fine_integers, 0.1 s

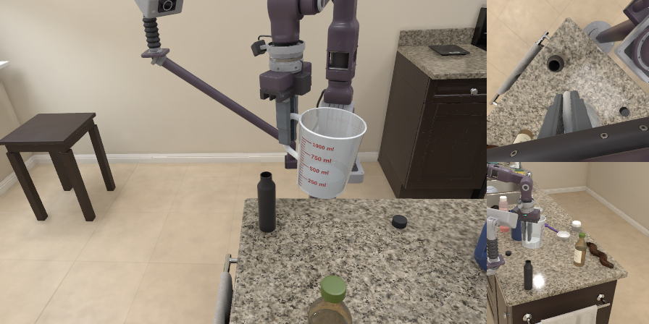R 326 -136 1171, 2 3 -100, -82 58 0, 12. Camera 974 -159 1503, -85 -10 -52, -8 100 -6
32558,-13559,117076,-14305,27608,258,1172

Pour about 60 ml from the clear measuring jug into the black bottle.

30374,-17275,120853,-14898,28933,-899,49
